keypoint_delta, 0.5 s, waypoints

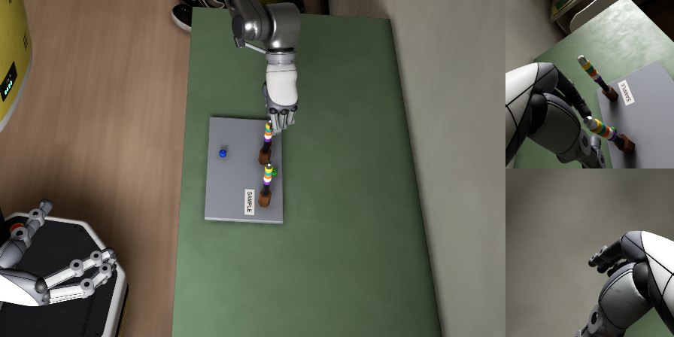R -166 886 533, 63 -7 77, 77 4 -63, 104, tips 9 -10 133, 25 112 135, 7 113 135, -11 113 131. L 154 1294 1085, -1 100 2, -19 -2 98, 13, tips 16 -30 123, 18 -71 124, 7 -47 80, -11 -43 71. Base. Camera 1444, 7 80 59, 100 -9 0

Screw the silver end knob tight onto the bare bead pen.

R500500500500500501500500501 L495498502480502483528500504t500500500i500500500m499500500r500500500 B500500500
